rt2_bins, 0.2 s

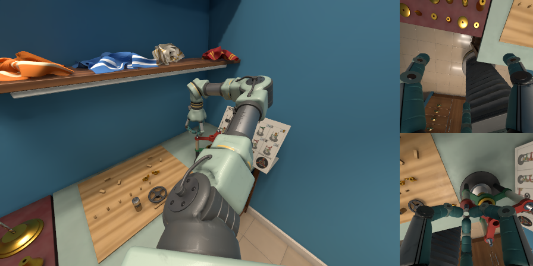R 113 -722 230, 0 0 -100, -100 -4 0, 13, tips 0 -15 132, 13 7 132, -13 8 132. L 451 -29 325, 0 0 -100, 0 -100 0, 142, tips 0 82 147, 71 -41 147, -71 -41 147. Base. Head -84 32. Camera 33 -93 633, 9 -84 -53, -99 -10 0

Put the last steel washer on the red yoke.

0 127 128 123 128 128 128 255 128 128 128 128 128 128 128 128 128 128 128 128 128 128 128 0 128 128 128 128 128 128 128 128 128 128 128 128 128 128
